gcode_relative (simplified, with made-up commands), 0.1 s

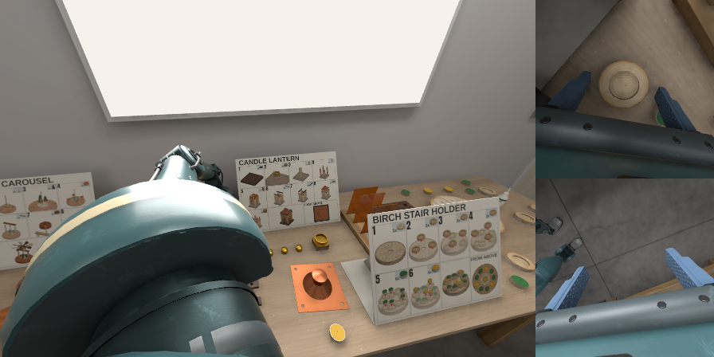R 424 -201 342, 20 -1 -98, 89 -43 18, 110. L 222 722 25, 5 -17 -98, -97 -25 0, 92. Base. Head 60 33. Camera 74 78 623, 42 73 -54, 87 -50 0

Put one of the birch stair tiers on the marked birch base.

T2 G91 G1 X0.1 Y0.0 Z-0.6
